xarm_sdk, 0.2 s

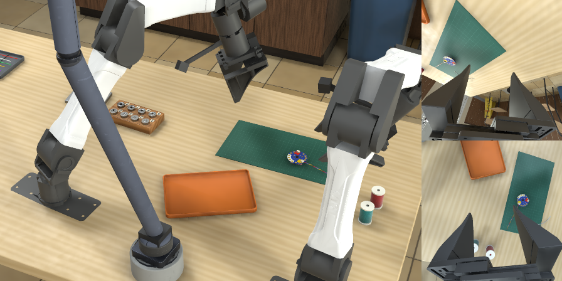R 325 -185 155, -13 55 -82, 85 50 20, 75. L 465 93 106, 12 -33 -94, 77 63 -12, 75. Camera -743 -544 1007, 69 40 -61, 50 -87 0
right.set_servo_cartesian([325.4, -184.8, 154.7, 166.4, -32.0, 127.7])
right.set_gripper_position(850)
left.set_servo_cartesian([465.0, 92.9, 106.5, -172.6, 18.9, 131.5])
left.set_gripper_position(850)

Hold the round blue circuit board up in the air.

right.set_servo_cartesian([342.7, -194.4, 158.2, 168.1, -39.5, 116.4])
left.set_servo_cartesian([461.9, 48.7, 102.6, -173.3, 23.2, 121.2])
